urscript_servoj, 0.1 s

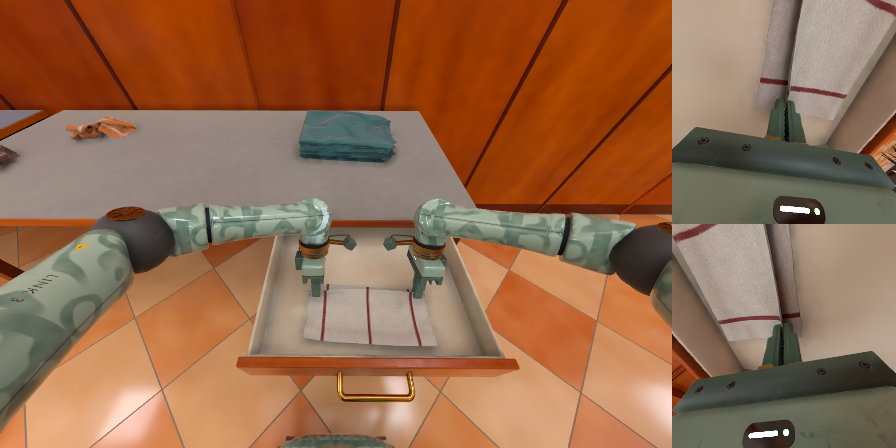R joints 89 38 -101 89 123 -97 -9, 473 -207 673, -35 1 -94, 94 -2 -35, 3. L joints 89 13 -100 76 125 -98 1, 477 50 672, -35 1 -94, -94 1 35, 3. Torso joints 184. Base. Head 0 48. Camera 218 0 1213, 67 0 -74, 0 -100 0
servoj([1.5522, 0.6632, -1.7557, 1.5515, 2.1480, -1.6988, -0.1599]) # right
rq_move(249) # right
servoj([1.5468, 0.2330, -1.7535, 1.3243, 2.1789, -1.7119, 0.0243]) # left
rq_move(249) # left
set_torso([0.184])
set_base([0.000, 0.000, 0.0000])
set_head([-0.0006, 0.8352])

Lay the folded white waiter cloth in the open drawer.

servoj([1.5525, 0.6619, -1.7553, 1.5485, 2.1483, -1.6992, -0.1611]) # right
rq_move(242) # right
servoj([1.5451, 0.2318, -1.7535, 1.3198, 2.1732, -1.7095, 0.0216]) # left
rq_move(255) # left
